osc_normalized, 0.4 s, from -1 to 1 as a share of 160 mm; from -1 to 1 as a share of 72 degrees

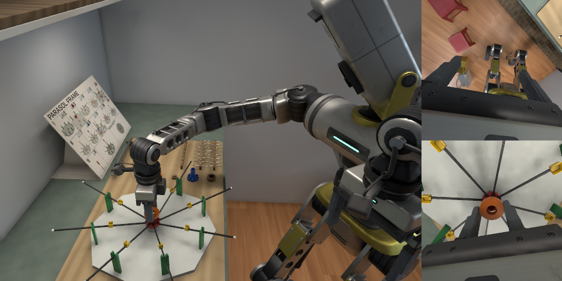R 527 -241 90, 0 0 -100, -45 -89 0, 42. L 282 199 322, 0 0 -100, 0 -100 0, 110. Base. Camera 650 372 701, -38 -77 -52, -90 43 3

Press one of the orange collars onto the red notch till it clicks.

[0.003, 0.005, -0.041, 0.000, 0.000, 0.000, 0.42, 0.000, 0.000, 0.000, 0.000, 0.000, 0.000, -1.00, 0.000, 0.000, 0.000]
